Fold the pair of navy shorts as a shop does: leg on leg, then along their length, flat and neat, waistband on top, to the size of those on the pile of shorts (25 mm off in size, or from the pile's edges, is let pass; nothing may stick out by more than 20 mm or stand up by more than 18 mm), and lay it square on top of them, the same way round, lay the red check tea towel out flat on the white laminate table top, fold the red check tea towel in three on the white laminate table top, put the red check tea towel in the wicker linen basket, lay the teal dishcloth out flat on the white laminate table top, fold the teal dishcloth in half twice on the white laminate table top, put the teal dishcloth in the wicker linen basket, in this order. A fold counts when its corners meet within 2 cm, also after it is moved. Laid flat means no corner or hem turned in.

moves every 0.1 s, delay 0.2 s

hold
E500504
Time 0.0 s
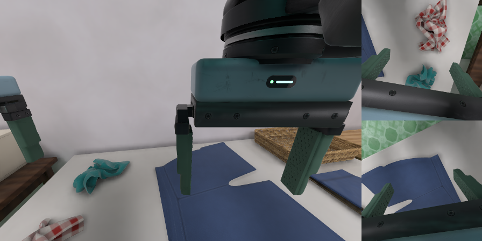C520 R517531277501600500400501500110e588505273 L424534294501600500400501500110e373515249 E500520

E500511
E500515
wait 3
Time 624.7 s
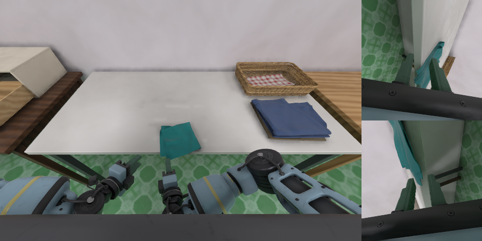C550 R486636305481531593506595470024e564595281 L456629304534547582518412543030e370568260 E500550

R498503511
R499503507
R499501503
hold
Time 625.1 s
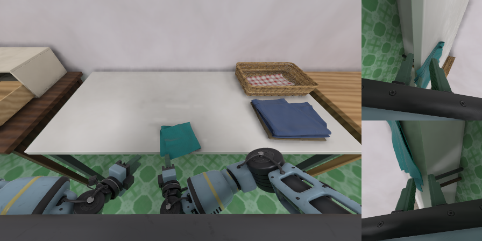C550 R485638309481531593506595470024e564594282 L456629304534547582518412543030e370568260 E500550

R500500500
hold
R500500500500500500476
hold
hold
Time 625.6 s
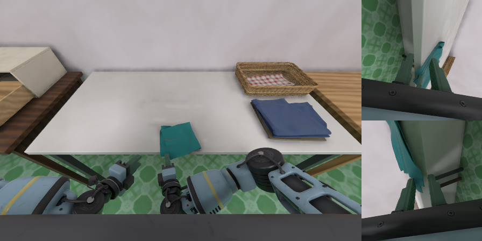C550 R485638311481531593506595470024e564594282 L456629304534547582518412543030e370568260 E500550

hold
hold
hold
R500496500499501502500
R501491500498502505500e503496503
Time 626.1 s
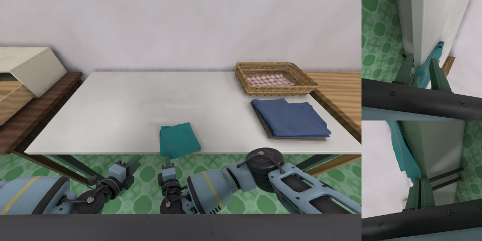C550 R485638311481531593506595470002e564594282 L456629304534547582518412543030e370568260 E500550

R502487501496503507500
R502484502495503509500
R503485502495504510500
R504487501495504511500
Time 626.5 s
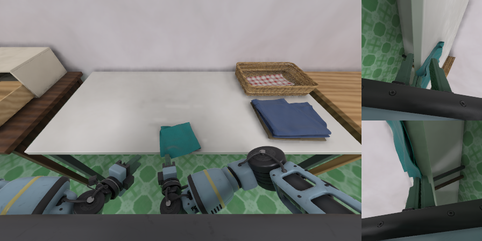C550 R485635311481533593500594467002e565593283 L456629304534547582518412543030e370568260 E500550

R505488501495505512500
R506488502495505512500
R505487502495505512500e509499500
R505488502495505512500e508498500
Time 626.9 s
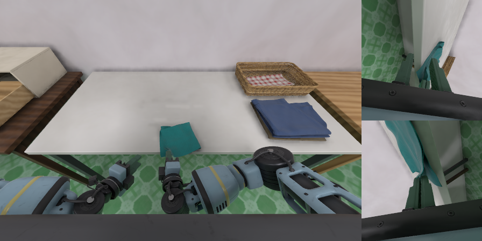C550 R486629311481536591485591461002e569593282 L456630304534547582518412543030e370568260 E500550

R504490502496504510500
R503493501497503507500
R502496501
hold
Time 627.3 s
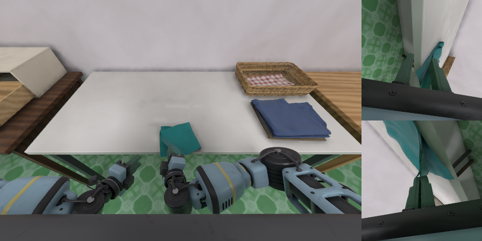C550 R489624312481540590466583456002e573593282 L456630304534547582518412543030e370568260 E500550

R500500500
hold
R500500500500501501500 L500500500500500500494
R502496501499502503500 L501500499500499500500
R505492503497503506500 L502501498501498499500
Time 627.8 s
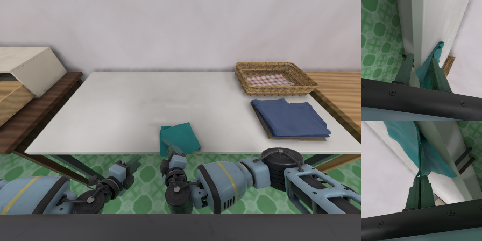C550 R489623312481541589462581455002e574593282 L456630304534547582518412543030e370568260 E500550

R510488505495504509500 L504501497502496499500
R512484506495506512500 L504502497502495500500
R513483507494507513500 L505502496502494500500
R513484507494507513500e514498499 L505502496502494499500
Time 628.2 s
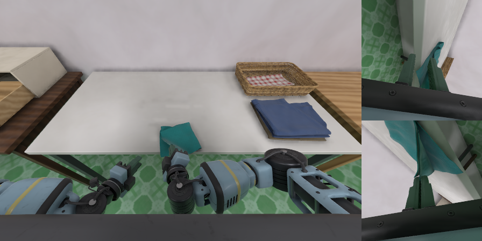C550 R491620313482542589455577454002e577593281 L457630304532546583516411543024e371570261 E500550

R514484506495507513500e514497499 L505502496502494499500
R514485505495507513500 L505502496503494499500
R515487505495508513500 L507501496503494499500e516515508
R516488504496508514500 L509501497502494500500
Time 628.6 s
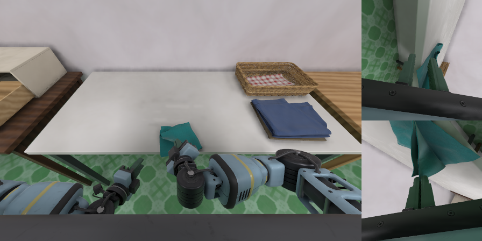C550 R497612316482547587435561454002e583592280 L459631302524543587511410541024e376577263 E500550

R516489504496508513500 L510502497502494500500
R515490503496508513500 L510502497502493500500
R515492503497508513500 L510502497502493500500
R516493503497508513500 L511502497502494499500
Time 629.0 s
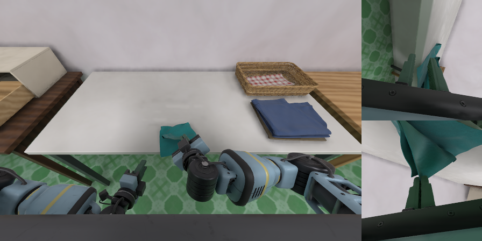C550 R504607318483549585419543459002e589593277 L462631300516540590507408539024e383584266 E500550

R517493504497508513500e515500492 L511502498503494499500
R517494504497509513500e514500492 L512502498503494500500
R517496504498509513500e513502490 L513502499502494500500
R517497504498509513500 L512502499502494500500e520518498
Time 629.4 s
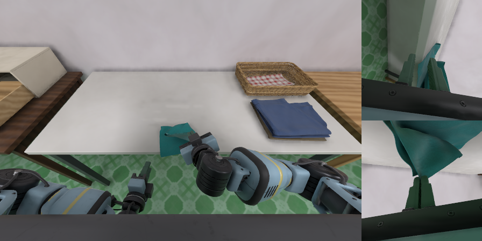C550 R511603319483550585408524468002e595594273 L467632299508536593503407536024e391591267 E500550

R517498504498509513500 L512502500502494500500e518518494
R517499504497509513500 L512502501502495500500e517516493
R519500504498509513500 L512502503501496500500e516514494
R519501504498509513500 L511502503501496500500e515513495
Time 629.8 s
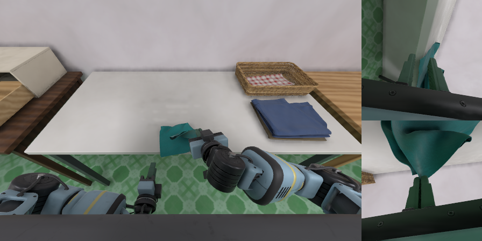C550 R518602321485550585402504480002e600595269 L472633299499533594500406533024e400599266 E500550

R519501504498509513500 L511502504501496500500e514511495
R519502504498509512500 L510502505501497500500e513510494
R515503503499508510500 L508501504501498500500e509508494
R511502502499506507500 L506501502e506507494
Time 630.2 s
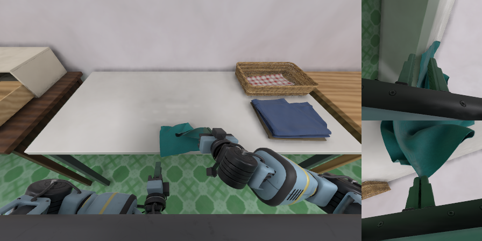C550 R526602323487550586401484494002e606596263 L477634300493532595498405532024e407605264 E500550

R506501501 L503501501500499500500
hold
R500500500500500501500
hold
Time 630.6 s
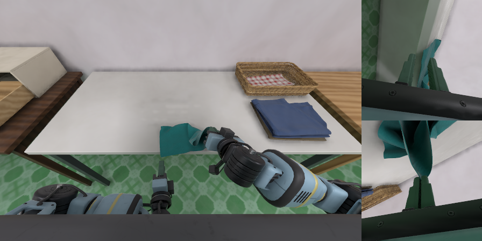C550 R531603324489550586404474503002e609597259 L480635301491531595497405531024e410607262 E500550

R500500500500500500500
hold
hold
hold
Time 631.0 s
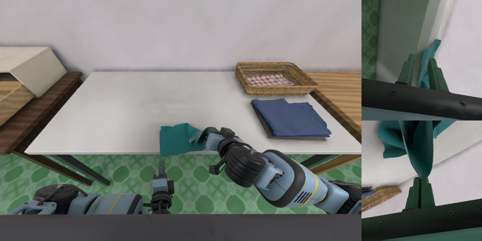C550 R532603324488550586404473503002e609597259 L480635301490531595497405531024e410608262 E500550

hold
hold
hold
L499500503
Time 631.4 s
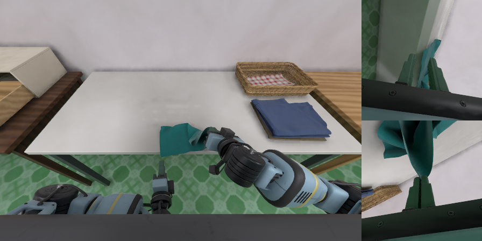C550 R532603324488550586404473503002e609597259 L480635301491531595497405531024e410607262 E500550

L498500507e496501496
L497501510e495502494
L497501512e495501495
L497501514
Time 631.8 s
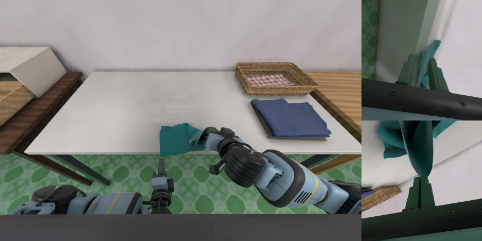C550 R531603324488550586404473503002e609597259 L479635303490531595497405531024e409608261 E500550

L498503514
L498503514
L498503513
L499503511
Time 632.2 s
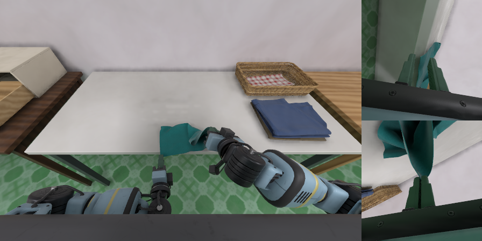C550 R531603324488550586404473503002e609597259 L478636308490531595497405531024e408607261 E500550

L500502508
L500501504
hold
hold
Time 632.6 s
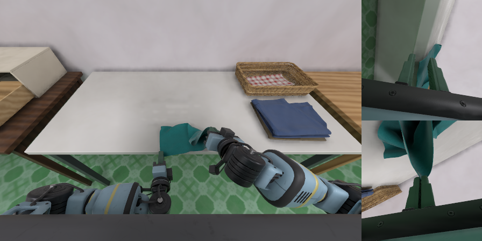C550 R532603324488550586404473503002e609597259 L478637313490531595497405531024e408607262 E500550

hold
L500500500500500500476
hold
hold
hold
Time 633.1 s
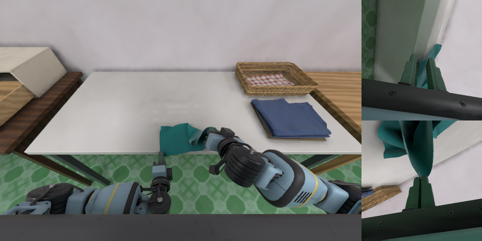C550 R532603324488550586404473503002e609597259 L478637314491531595497405531019e407606262 E500550

hold
hold
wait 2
L500498499498500500500
L500493498497500500500
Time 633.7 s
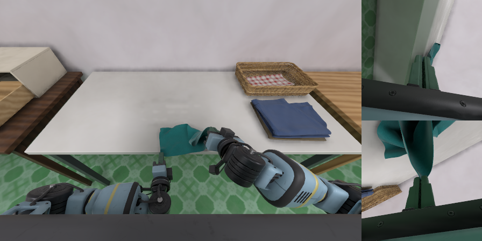C550 R532603324488550586404473503002e609597259 L478636314491530595497405530003e407606262 E500550

L500488499495500500500
L500484501493501499500e496492508
L500482502490501499500
L500482503489501499500
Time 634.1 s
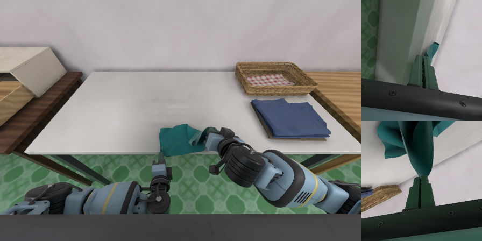C550 R532603324488550586404473503002e609597259 L478633313491534594497406534002e407606262 E500550

L501482504488501499500
L500482504489501499500
L500485503491501499500
L500489502493501500500
